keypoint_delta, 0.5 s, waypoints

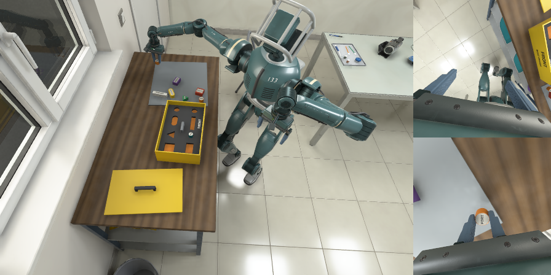R -303 1030 1369, 0 100 0, -95 0 31, 30. L 306 784 582, 0 100 0, -71 0 71, 110. Base. Camera 1107, 3 82 57, 100 -4 0

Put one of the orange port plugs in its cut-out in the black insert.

R569455319497500504506500500 L500500500 B500500500
